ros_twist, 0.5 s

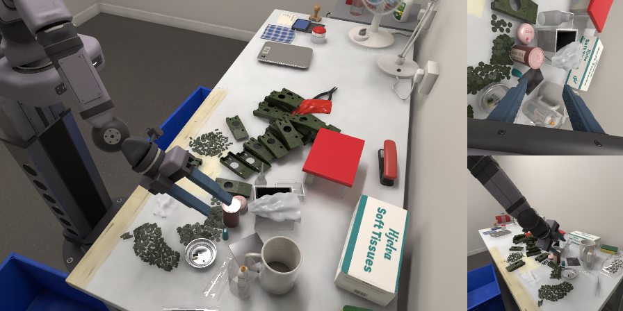R 654 -153 882, 71 16 -68, 67 14 73, 66. Camera 854 -539 1503, -26 64 -73, 93 38 0

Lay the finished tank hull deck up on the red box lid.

twist: {linear: {x: -0.045, y: 0.089, z: -0.031}, angular: {x: 0.86, y: 0.09, z: -0.72}}
gripper: {position: 0.066}
